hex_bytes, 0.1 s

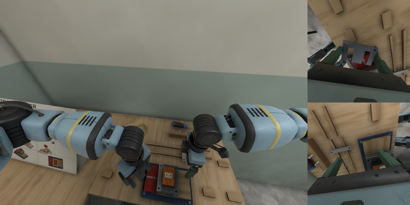R 140 475 214, -8 100 1, -16 0 -99, 106. L -66 492 179, 0 100 0, 70 0 72, 95. Head 0 38. Camera 564, 0 62 79, 100 0 0

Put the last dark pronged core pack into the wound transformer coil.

85E7057F480A8587FF08577583F7CD8157FD6643A4800800
